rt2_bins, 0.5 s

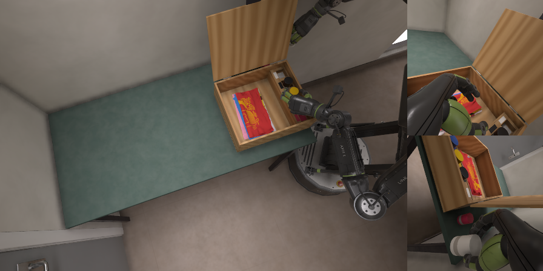R 539 -246 155, 34 -11 -94, 34 94 1, 34, tips 15 21 125, 24 70 125, 6 71 125, -10 43 56, -22 42 51. L 492 106 254, 25 -77 -59, -95 -31 1, 46, tips 15 -17 125, 24 -77 125, 6 -77 125, -10 -40 66, -21 -39 59. Base. Camera 648 696 1194, 13 -30 -95, -95 -32 -3

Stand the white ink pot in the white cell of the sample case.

0 97 156 147 127 127 167 202 128 128 128 128 128 128 128 128 128 128 128 128 128 128 128 128 128 128 128 128 128 134 128 128 128 128 128 128 128 128 128 128 128 128 128 128 128 128 128 128
